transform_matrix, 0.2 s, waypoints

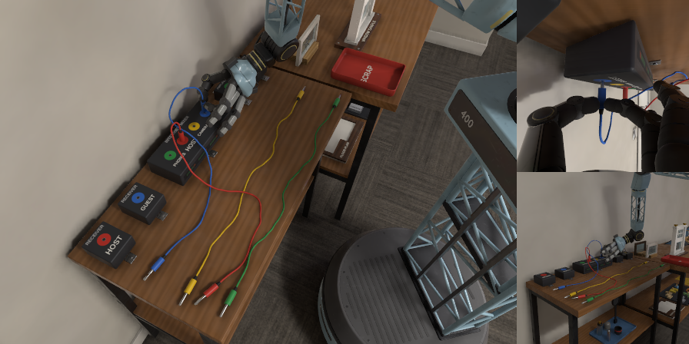R 629 -481 89, 85 26 -45, -29 96 -1, 6, tips 0 -17 158, 30 94 176, 0 12 161, -30 94 176. Base. Camera 641 334 856, -12 -58 -81, -98 21 0
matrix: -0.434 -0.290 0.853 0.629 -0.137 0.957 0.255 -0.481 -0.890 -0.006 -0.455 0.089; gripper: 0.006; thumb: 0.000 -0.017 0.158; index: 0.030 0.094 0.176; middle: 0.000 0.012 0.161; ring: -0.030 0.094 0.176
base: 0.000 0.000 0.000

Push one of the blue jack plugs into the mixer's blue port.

matrix: -0.435 -0.289 0.853 0.629 -0.136 0.957 0.255 -0.481 -0.890 -0.005 -0.455 0.076; gripper: 0.000; thumb: 0.000 0.007 0.141; middle: 0.000 -0.024 0.130
